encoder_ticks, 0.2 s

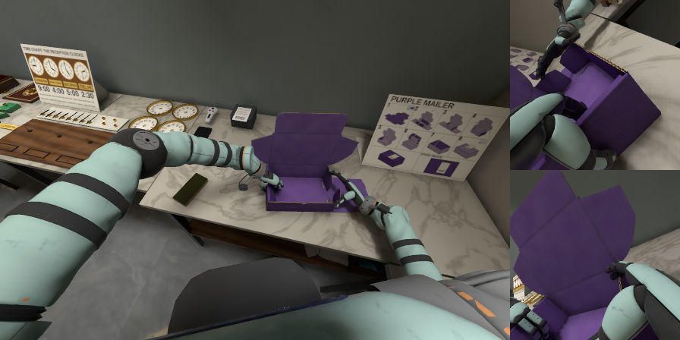R joints -15 31 13 94 140 -59 0, 365 -335 85, 27 95 -17, 96 -26 6, 81, tips 15 -31 88, 18 110 89, 3 111 91. L joints 93 6 -117 61 -30 30 99, 422 -134 32, 0 0 -100, 18 98 0, 32, tips 13 -18 104, 18 -61 105, 4 -65 104. Torso joints 294. Base. Head -10 49. Camera 103 -12 615, 59 -11 -80, -17 -99 1
1873,2397,2191,3116,3638,1379,2053,81,15,-31,88,18,110,89,3,111,91,3101,2120,719,2746,1708,2391,3179,32,13,-18,104,18,-61,105,4,-65,104,294,0,0,2048,1937,2607

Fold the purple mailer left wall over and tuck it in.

1885,2383,2195,3086,3659,1351,2031,81,-5,-28,87,18,110,90,-1,109,92,3096,2118,719,2738,1707,2396,3173,0,16,-48,93,17,-41,99,4,-55,102,294,0,0,2048,1937,2607
